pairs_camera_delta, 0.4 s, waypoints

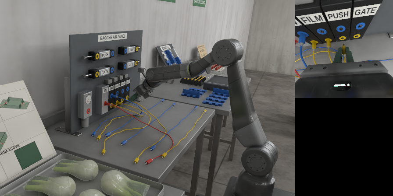R -82 8 1503, -67 54 52, 48 -23 85, 12. Base. Camera 538, 6 -95 -29

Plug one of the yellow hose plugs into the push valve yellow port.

position x=-9 y=+1 z=+4 rotation rx=+0.1 ry=-2.7 rz=-0.9 grip=-12 | base forward=+0 left=+0 turn_left=+0.0
